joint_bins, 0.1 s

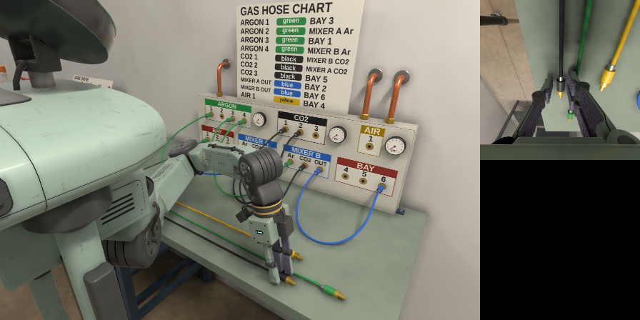R joints -31 89 66 143 -104 -93 -23, 441 -224 25, 0 -23 -97, 100 1 0, 26. Torso joints 551. Base. Camera -8 -458 519, 73 55 -41, 60 -80 -1

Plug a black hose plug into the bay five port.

128 128 128 128 128 128 128 55 128 128 128 128
